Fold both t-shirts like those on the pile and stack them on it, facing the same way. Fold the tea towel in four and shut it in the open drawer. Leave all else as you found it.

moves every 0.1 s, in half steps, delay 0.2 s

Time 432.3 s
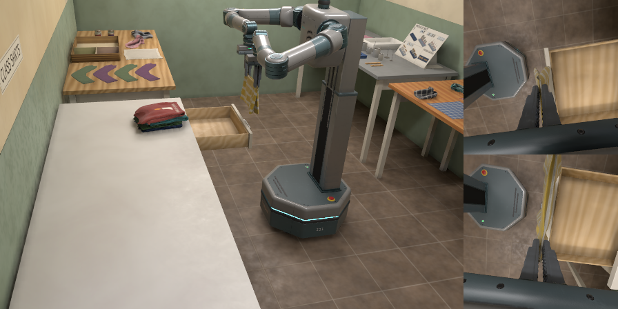C529 R531704856501600496403500476008e505638938 L542705812499600503403500476006e557648726

hold
hold
R504498502
hold
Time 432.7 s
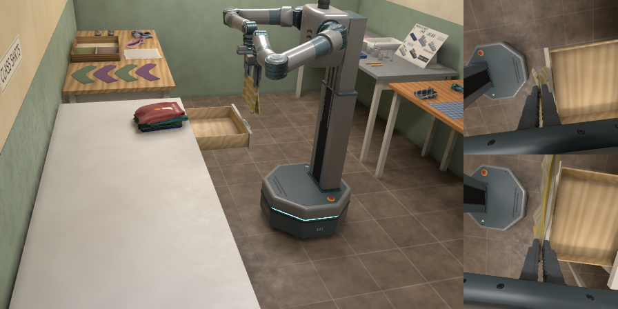C529 R530705856501600497403500476008e505638939 L541705811499600504403500476006e558648727

hold
hold
hold
hold
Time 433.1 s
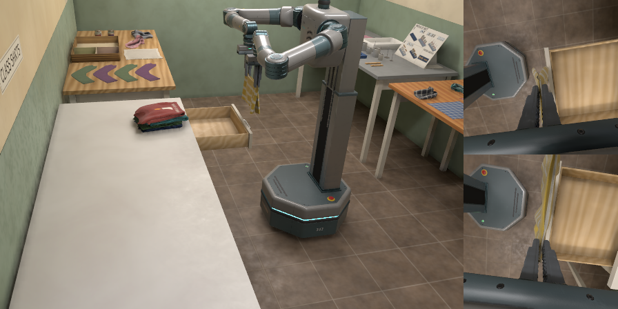C529 R530704856501600497403500476008e505638939 L541705811499600503403500476006e558648727

hold
hold
hold
hold
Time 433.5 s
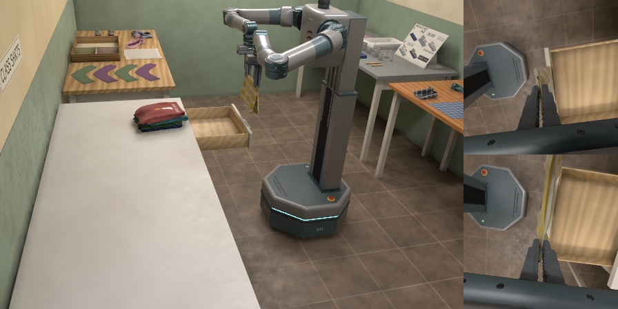C529 R530705856501600497403500476008e505638939 L541705811499600504403500476006e558648727

hold
hold
hold
hold
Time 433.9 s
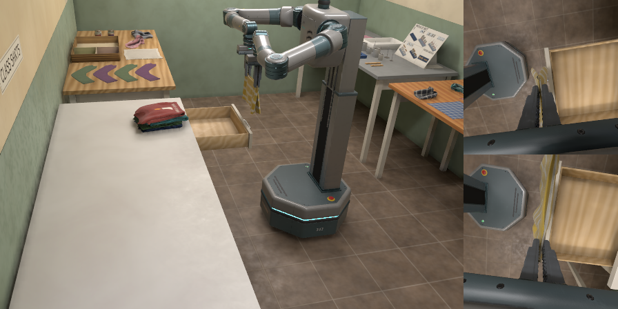C529 R530705856501600497403500476008e505638939 L541705811499600504403500476006e558648727

hold
hold
hold
hold
